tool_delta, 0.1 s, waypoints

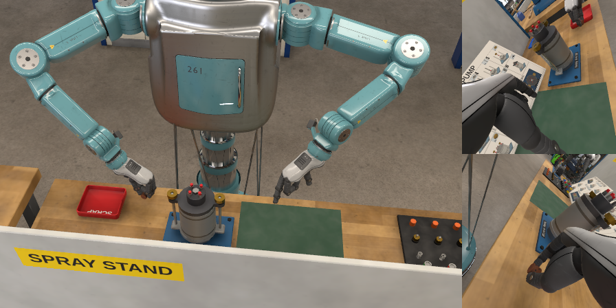R -259 1132 950, 0 100 0, 93 0 -36, 5, tips 15 34 124, 15 64 125, 6 45 63. L 177 1026 869, 0 100 0, 83 0 55, 72, tips 15 12 123, 15 -105 124, 6 -43 74. Base. Camera 1190, 0 71 70, 100 -1 0

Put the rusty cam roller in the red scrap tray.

R475432498500500507495t500509497i501490497m500500500 L500500500500500501501t500500500i500500500m500500500 B500500500
